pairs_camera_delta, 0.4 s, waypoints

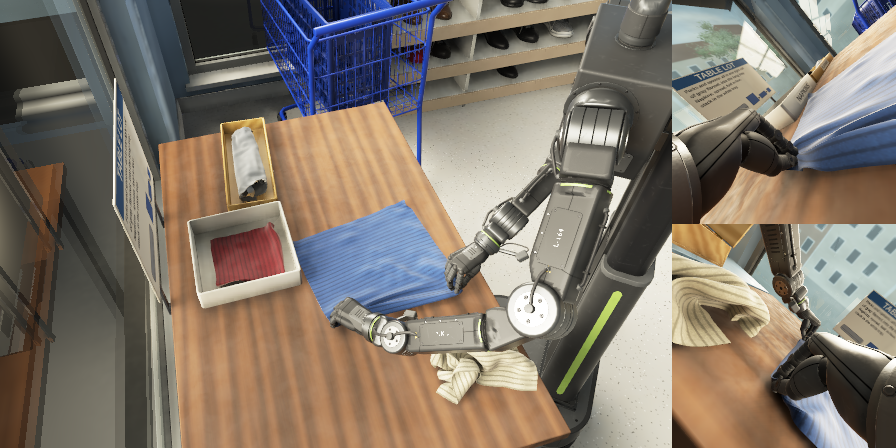R 289 155 1318, -23 82 53, -83 12 -55, 0, tips 12 31 105, 16 40 105, 2 42 107, -10 38 103, -23 40 92. L 15 215 1278, -35 35 87, 67 74 -3, 0, tips 13 -32 105, 21 -38 104, 5 -40 106, -11 -38 103, -24 -40 92. Base. Camera 1906, -3 -67 -74

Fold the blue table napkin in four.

R: position x=+5 y=+9 z=-5 rotation rx=+0.2 ry=-0.1 rz=-2.6 grip=+1 thumb thumb_x=+3 thumb_y=+23 thumb_z=-10 index index_x=+0 index_y=-12 index_z=-5 middle middle_x=+2 middle_y=-10 middle_z=-5 ring ring_x=+0 ring_y=+0 ring_z=+0 little little_x=+0 little_y=+0 little_z=+0 | L: position x=+1 y=+2 z=+1 rotation rx=+0.0 ry=-0.1 rz=+0.0 thumb thumb_x=+1 thumb_y=-20 thumb_z=-8 index index_x=-5 index_y=+9 index_z=-4 middle middle_x=-1 middle_y=+7 middle_z=-4 ring ring_x=+0 ring_y=+0 ring_z=+0 little little_x=+0 little_y=-1 little_z=+0 | base forward=+0 left=+0 turn_left=+0.0
